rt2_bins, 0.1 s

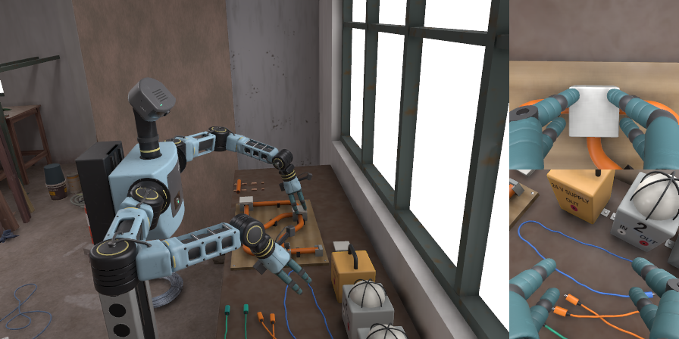R 461 -301 170, 49 29 -82, 50 -87 0, 80, tips 19 -48 131, 19 48 131, -19 48 131, -19 -48 131. L 551 329 69, 29 1 -96, 0 -100 -1, 28, tips 19 21 131, 19 -23 131, -19 -41 132, -19 38 132. Base. Camera 391 -1237 832, -1 94 -35, 100 -1 -6

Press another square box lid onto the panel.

0 128 128 128 128 128 128 73 128 128 128 128 128 128 128 128 128 128 128 128 132 120 135 128 125 128 62 128 131 128 128 126 128 128 127 128 128 130 129 128 128 128
